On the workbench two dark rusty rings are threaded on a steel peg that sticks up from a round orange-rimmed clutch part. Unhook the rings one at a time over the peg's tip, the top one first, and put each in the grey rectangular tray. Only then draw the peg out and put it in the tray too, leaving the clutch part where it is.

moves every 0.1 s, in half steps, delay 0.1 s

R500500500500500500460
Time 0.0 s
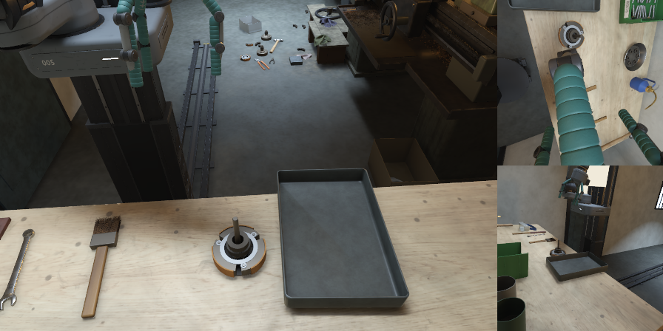C544 R462558363497595469564477426128e409468395

R504508495501500503460
R511518487505502504460
R521534475512506508460
R532552462521508512460
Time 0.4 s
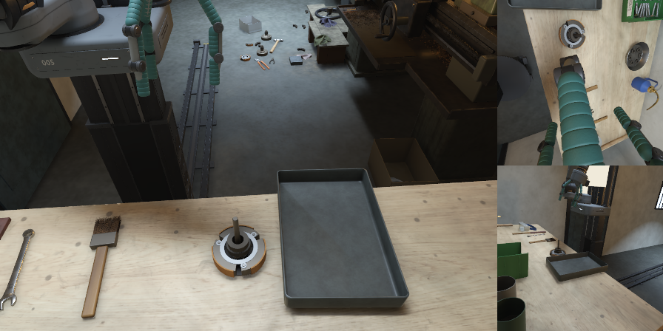C544 R464562360493596473563483424106e416470392

R540564455525506508460
R547570449524504496465
R546572447519502483500
R546574447515500474500
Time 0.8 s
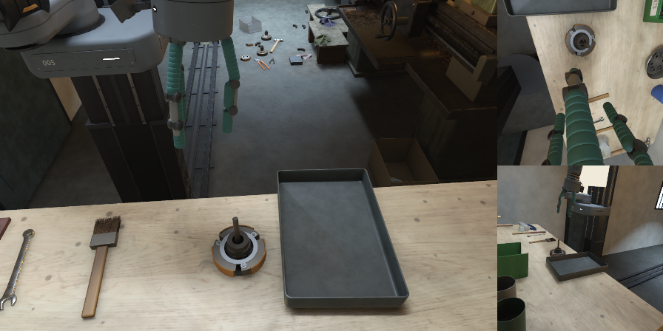C544 R474577350492599491560498420070e431480379

R545574448511500477500
R544578450508500488500
R537584460506502496500
R525584476504502502500
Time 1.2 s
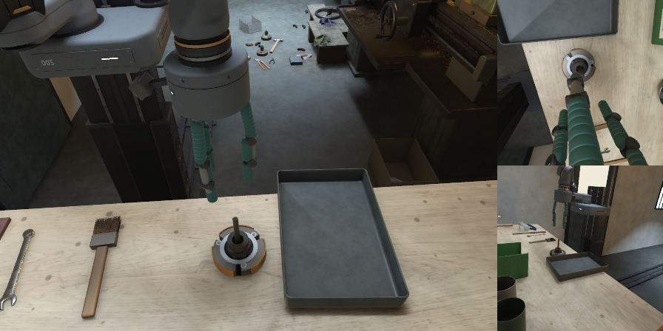C544 R483595339501600500560499420062e439493367

R510566489501500503500
R502542496
R500522500
hold
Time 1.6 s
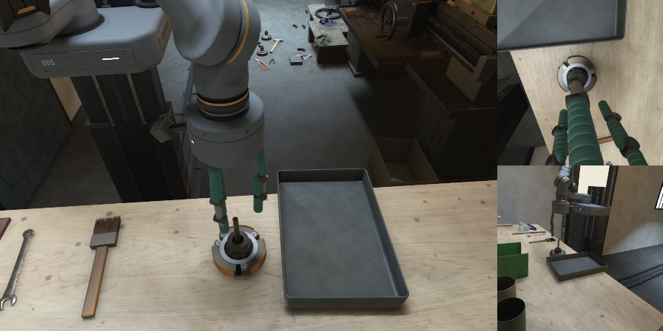C544 R484605338499600501559501420062e443499364

hold
hold
R500502500
R498514499
R498530499
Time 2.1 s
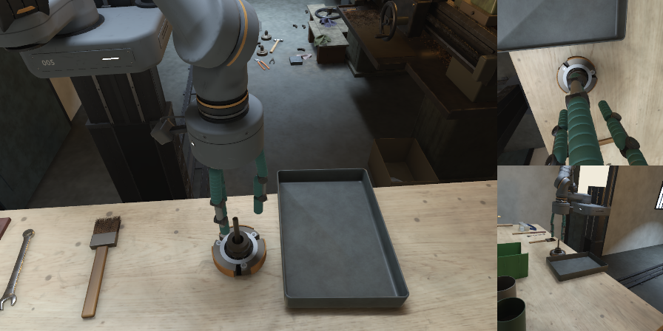C544 R484606338500600500560500420062e443500364

R500554500
R500570500
R500568500
R500554500498500499460
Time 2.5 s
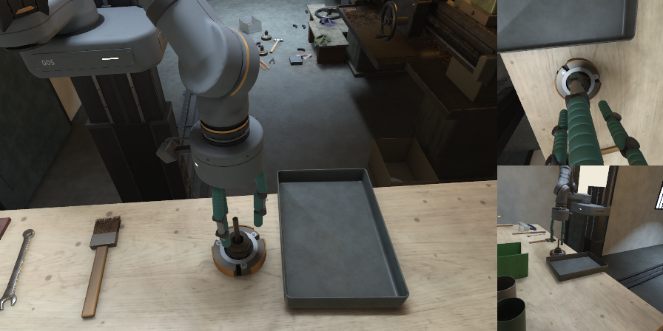C544 R484619338499600500560501420062e447509362

R500538500499500497460
R499524502501500498460
R497512501500500500461
hold
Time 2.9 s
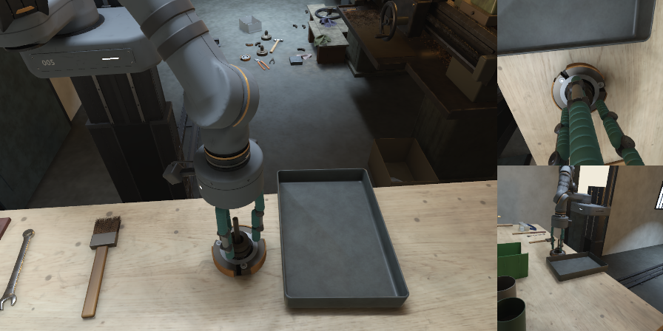C544 R484626338500600500560500420048e448512361

hold
hold
R500488500
R501472498
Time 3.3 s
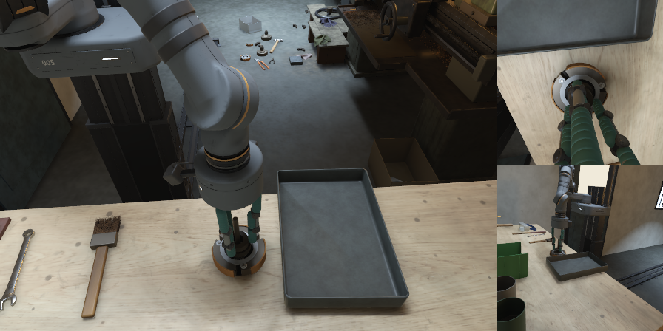C544 R484626338500600500560500420038e448512361

R501452498
R500438500e482468509
R502430501
R499432502
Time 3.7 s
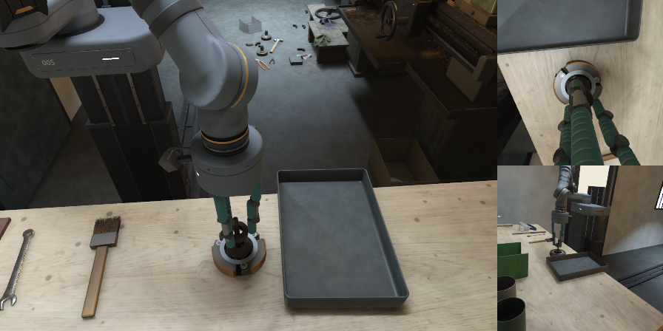C544 R484617338500600500560500420038e445507363

R500450500
R503468499
R503486499
hold
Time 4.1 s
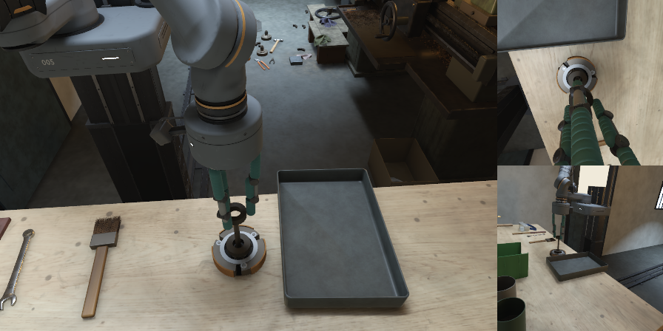C544 R484605338500600500559500420038e442500365

hold
R518500500496500494500
R536500499492502485500
R549502499486504478500
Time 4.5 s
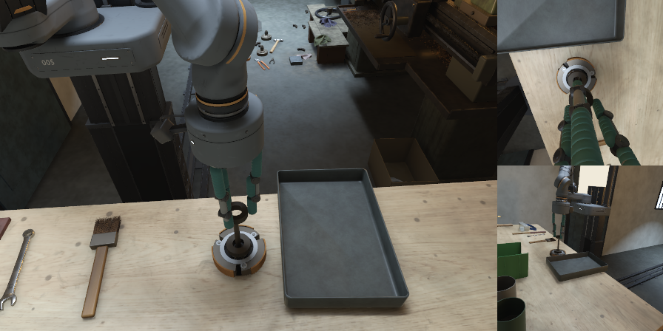C544 R486605338502600499560498420038e443500365

R558504499483504470500
R564508500486504469500
R569516500489506472500
R580538501495508482500
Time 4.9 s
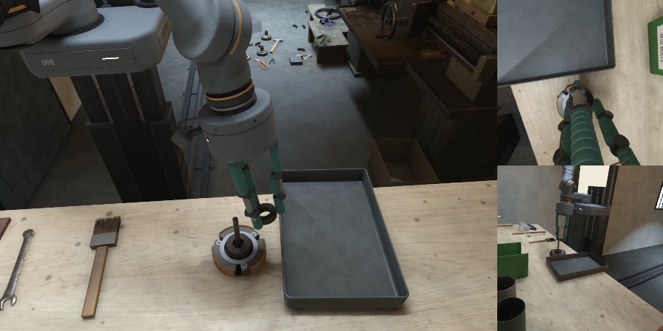C544 R500607338523596487554476419038e442501369

R587560504501510489500
R581574502502510492500
R568578502502510492500
R545568499
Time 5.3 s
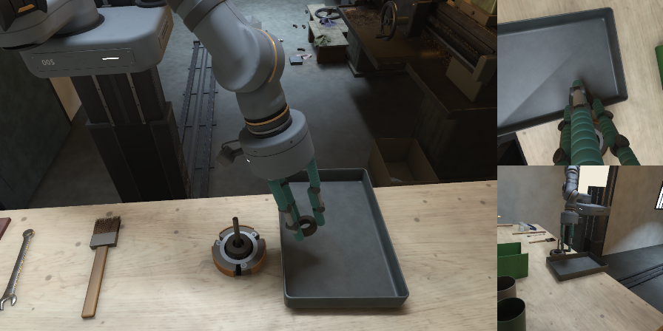C544 R518621338529594486546473415038e455517369

R527554500500502496500
R515540501
R506526501501502498512
R502512501
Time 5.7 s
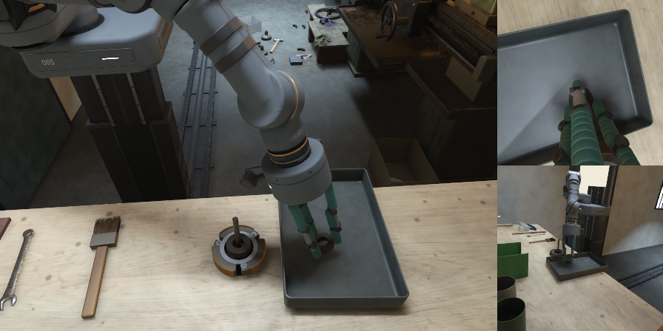C544 R523632338532594485543472414038e459525368

hold
hold
hold
hold
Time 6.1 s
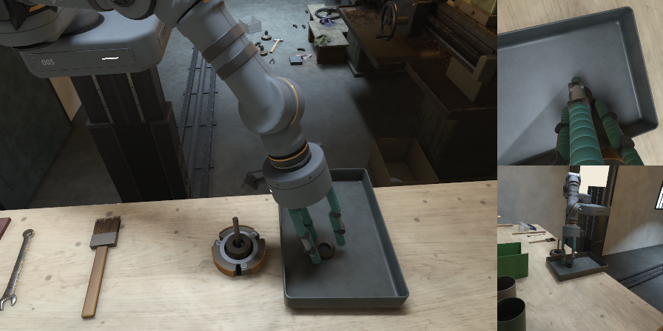C544 R523632338532594486543472414050e459525368

R496488500502500505500
R490472502504500511512
R485456504508502520500
R478448505514504527500
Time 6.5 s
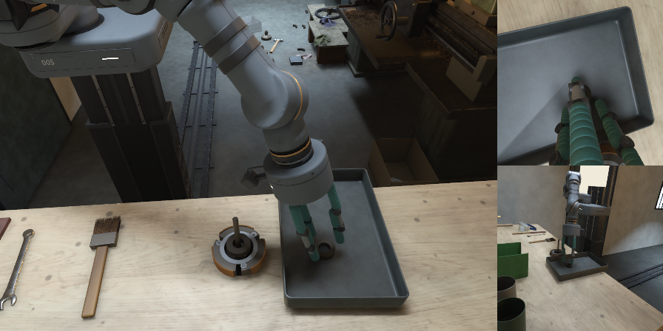C544 R522628339526596488544477413053e461521368

R471442504512506526500
R462438501510506520500
R441438498506508512500
R422440496502510505500
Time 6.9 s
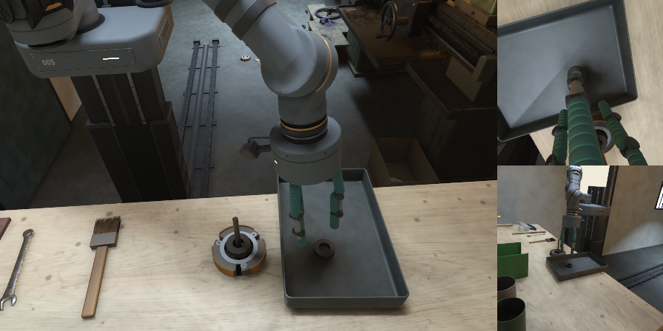C544 R515615339511599495543491410062e460511367

R410452494504510506500
R405466494506510510500
R412484498507508512500
R421496498509504513500
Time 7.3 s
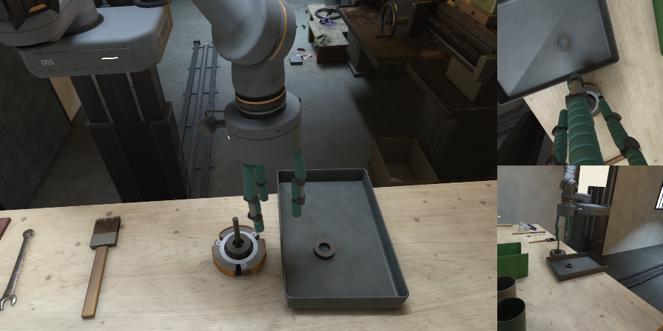C544 R495606338506600497536495407062e447500366

R441500498506502510500
R463502498
R484502501
hold
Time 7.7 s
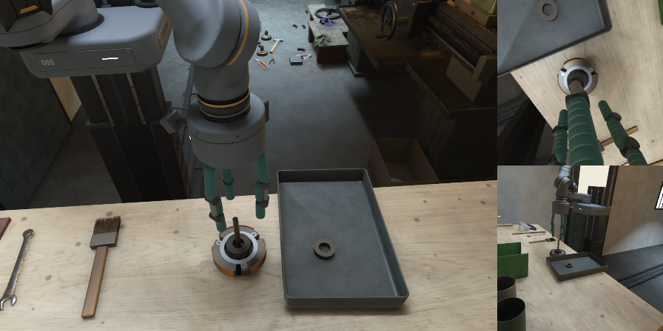C544 R484606338501600500535500406062e443499364

hold
hold
R500516500
R500536500
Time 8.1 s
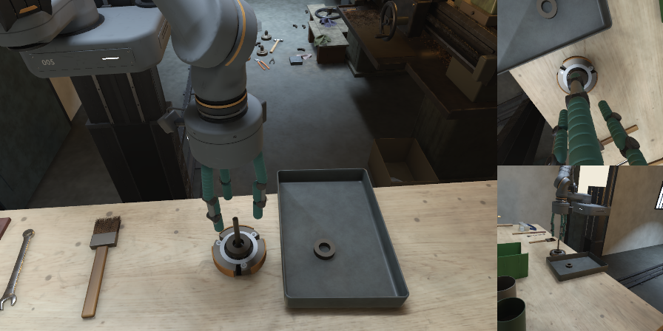C544 R484606338500600500535500406062e444499364

R500564500e511542490
R500582500e515556487
R500578500
R500562500498500499460
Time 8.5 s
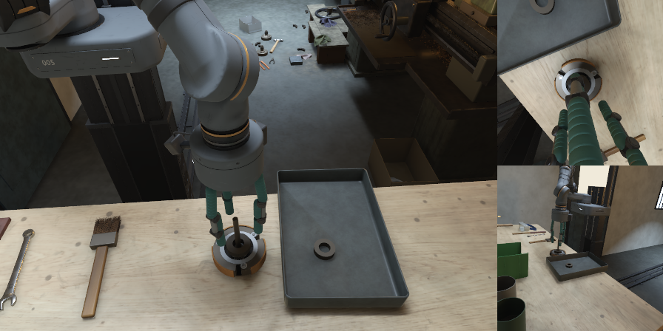C544 R484621338500600501535501406062e448510361

R499544502498500499460
R499526502500500500460
R500512500500500500460
R500504500500500500465
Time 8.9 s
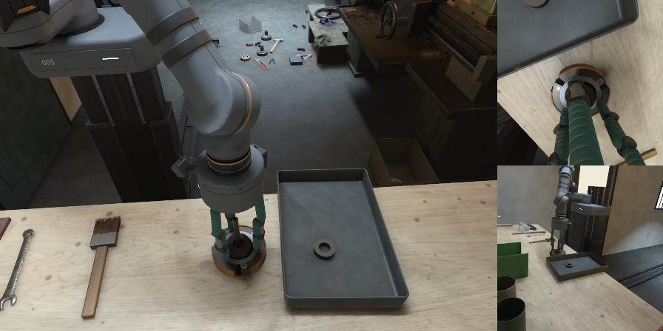C544 R484629338499600500535500406048e449515361

hold
hold
hold
hold
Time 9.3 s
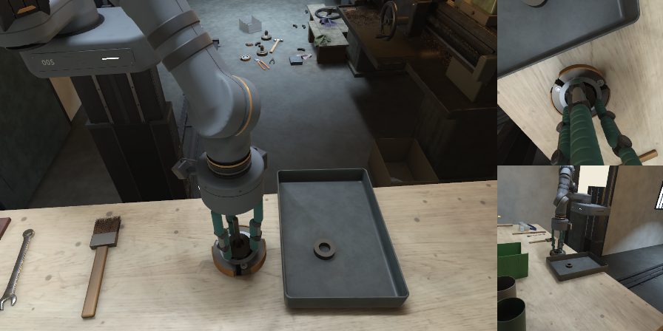C544 R484630338500600500535500406044e449515361

R500488500
R500470500
R500446500
R500430500
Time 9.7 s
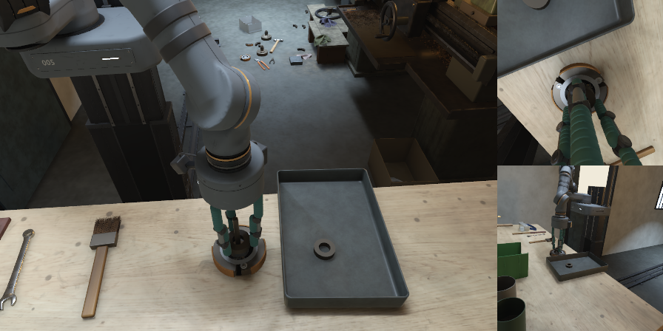C544 R484625338500600500535500406044e449512361

R501420498500500500500
R500420500
R500440500
R500464500
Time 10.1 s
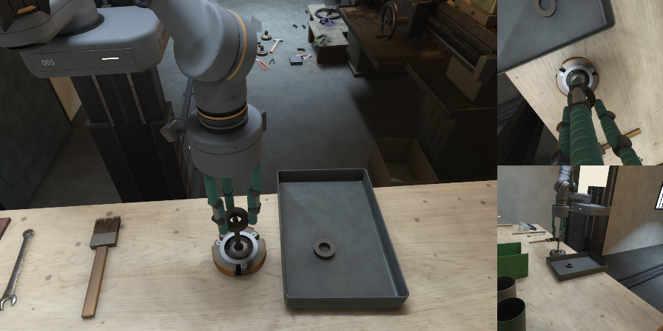C544 R484607338500600500535500406044e444500364

R503484499
hold
hold
hold
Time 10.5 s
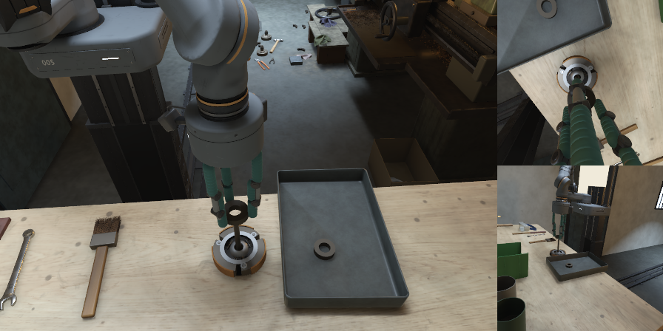C544 R484605338500600500535500406044e444499365

R513500506498500495500
R530500512494500488500
R544500519489502481500
R555502524486504473500
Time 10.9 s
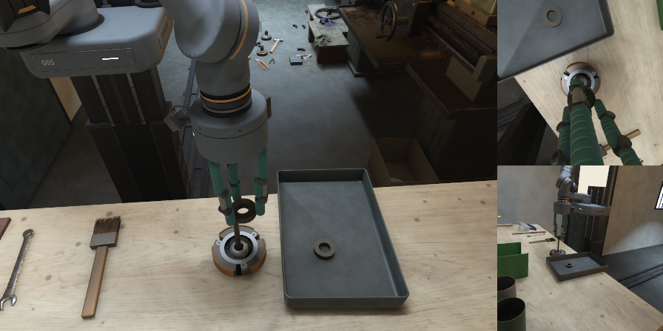C544 R490606340508600496534493406044e443498368

R561502525486504469500
R561508525487506472500
R568522529496506480500
R578538536503506490500
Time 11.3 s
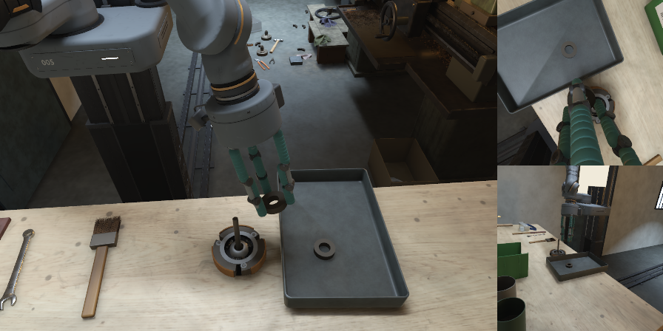C544 R504608346527596487528480406044e445499373

R582550537504508495500e559556515
R577558535506508496500
R561564530505508498500
R549564523504506497500
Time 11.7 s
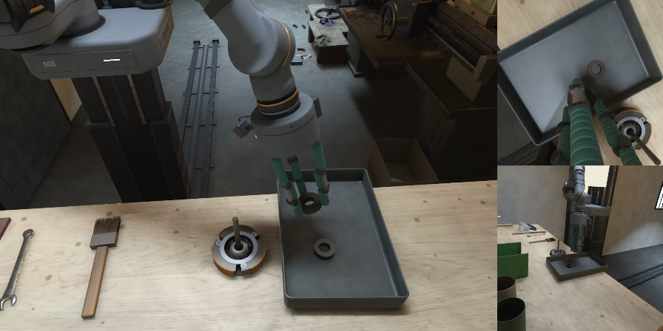C544 R519619353527596490522483404044e455509376

R534558517
R520546510501502498500
R510532503
R504522502500500500512
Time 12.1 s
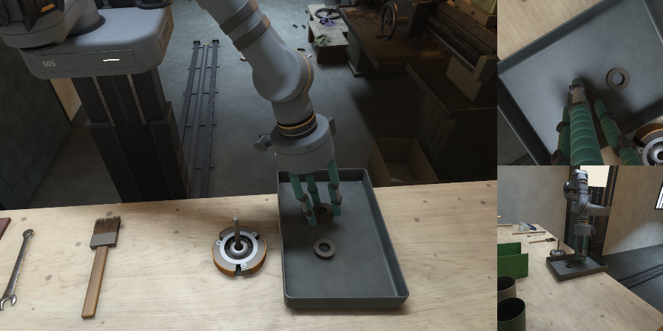C544 R526632357528596490520484403044e464521377

hold
R500502500
hold
hold
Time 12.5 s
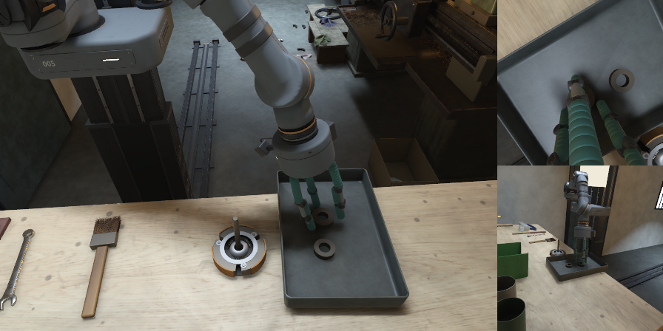C544 R526633357528596490520484403056e465522377

hold
R496486500
R491472500496502503506
R487462500489504510500
R486460502481508517500
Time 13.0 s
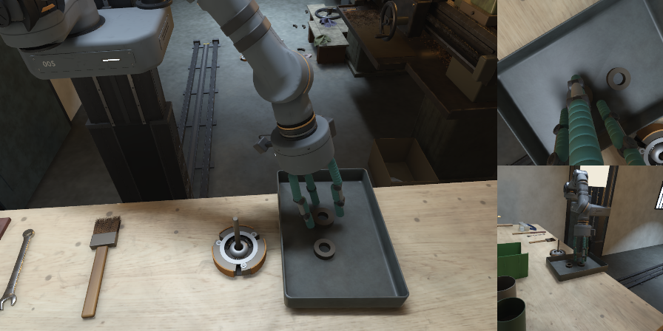C544 R525629356526596488519483403061e464518379

R487462500474512521500
R485466499472512522500
R481468498472512522500
R479470497472512522500
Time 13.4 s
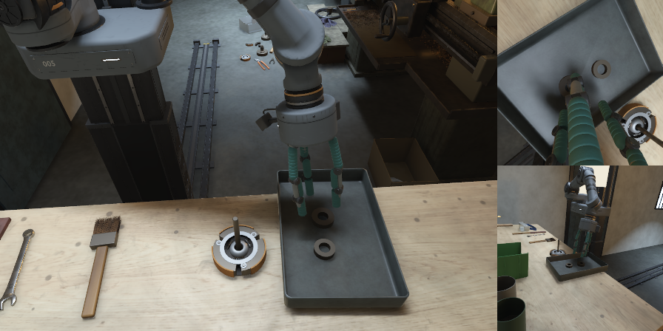C544 R521621356511595469515468406062e469514388

R477472498470512521500
R473474500470512521500
R470476503472512522500
R468478502471512524500
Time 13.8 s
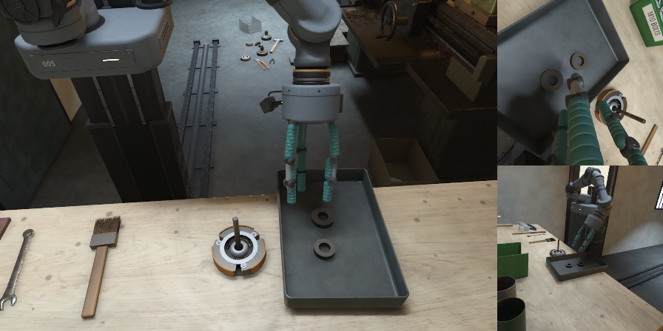C544 R516616356495588452513453413062e474515395

R467484504471512524500
R464490505472512522500
R462492504472512522500
R463492502472512522500
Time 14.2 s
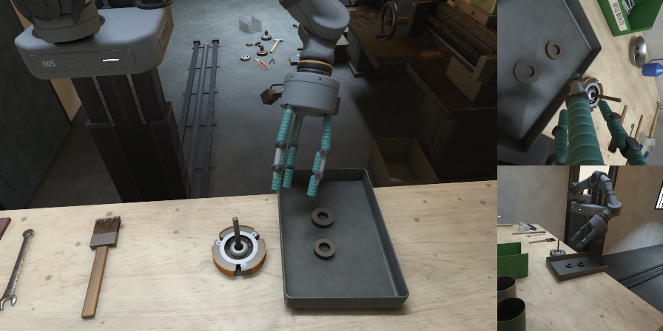C544 R508612357475572435515437424062e483522405

R464496501472512522500
R464498496473512520500
R464500492473512520500
R467504486474512521500
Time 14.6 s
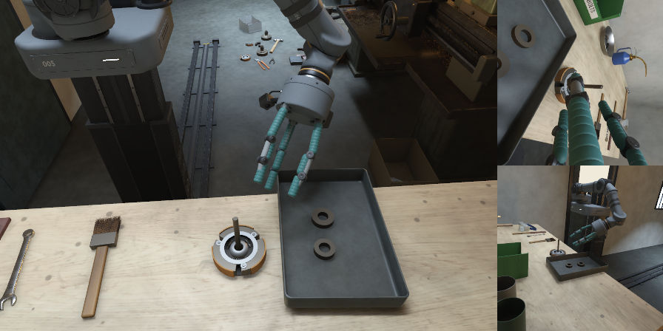C544 R500611357458552426519425437062e490533411

R468508480473510523500
R469512476474510521500
R476514477482506514500
R483512481490502506500
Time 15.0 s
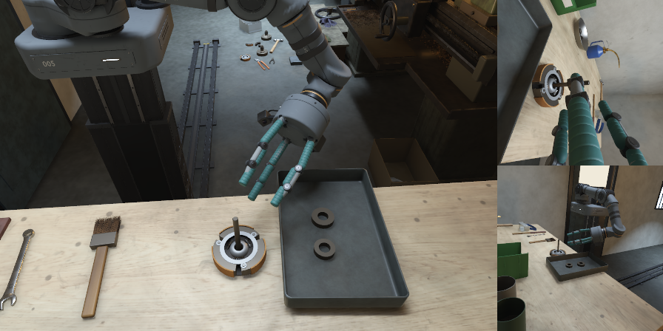C544 R493613352445530422526418449062e494548411

R490506489
hold
hold
R500500500
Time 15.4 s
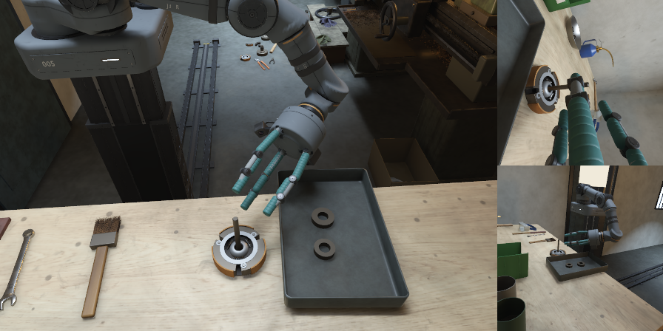C544 R491614350444527422527417452062e494550410

hold
R495504491
R487510481
R476516466500500500460
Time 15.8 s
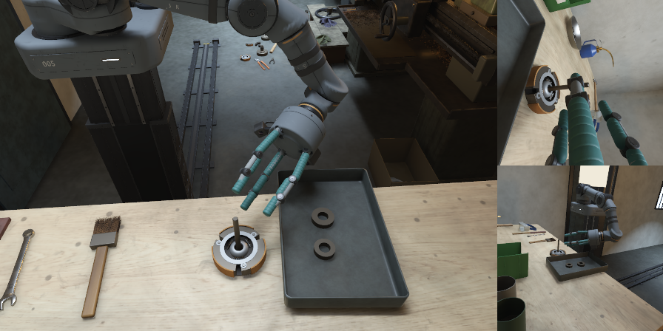C544 R491615349444527422527417452062e494550409

R469520454500500500460
R472518457501500498460
R479512470501500498460
R487506485500500500460
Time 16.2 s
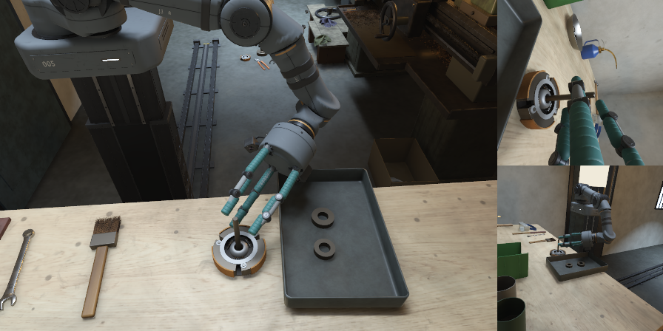C544 R485618340444528422527417452043e491551402

R495502496500500500461
hold
R500500500
hold
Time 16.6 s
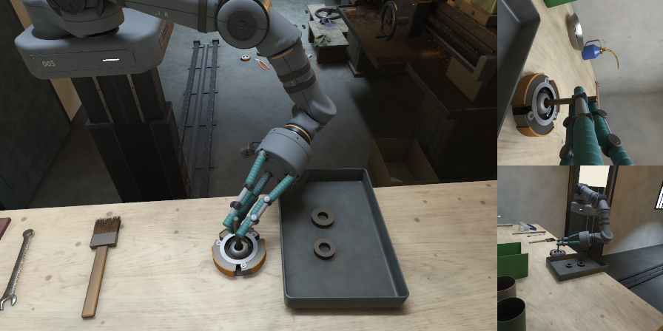C544 R484619339445528421527417452017e490551401

R500494500
R500482500
R500464500
R500448500
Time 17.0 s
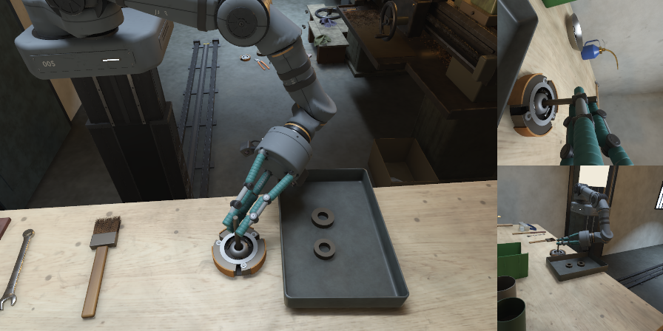C544 R484616339445528421527417452016e490547401

R500446500
R500456500
R500472500499502502500
hold
